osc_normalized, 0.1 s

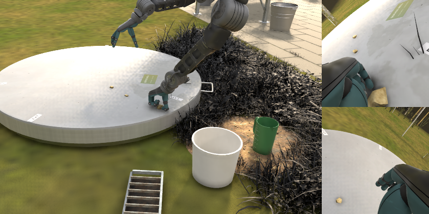R 510 -111 327, 0 0 -100, 100 0 0, 96, tips 15 -12 123, 21 106 124, 4 106 125, -13 107 122. L 337 168 106, 0 0 -100, -73 68 0, 23, tips 17 -21 106, 17 -73 107, 6 -44 74, -10 -40 66. Base. Camera 382 1481 801, -4 -89 -46, -100 3 3

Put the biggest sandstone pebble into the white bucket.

[0.000, 0.000, 0.000, 0.000, 0.000, 0.000, -1.00, 0.000, 0.000, 0.000, 0.000, 0.000, 0.000, 0.000, 0.000, 0.000, 0.000, 0.000, 0.000, 0.000, 0.000, 0.000, 0.000, 0.000, 0.000, 0.60, 0.000, 0.000, 0.000, 0.001, 0.007, -0.006, 0.000, 0.000, 0.000, 0.000, 0.000, 0.000, 0.000, 0.000, 0.000]
